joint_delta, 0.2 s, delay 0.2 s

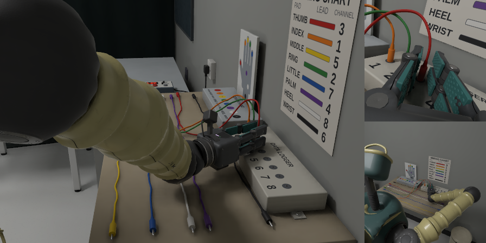R joints 102 15 51 105 -29 55 138, 815 202 870, 75 66 0, 66 -75 0, 20. Torso joints 526. Base. Camera 718 -573 1219, -9 92 -38, 100 10 0

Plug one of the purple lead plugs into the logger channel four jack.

R503506499510500502498502
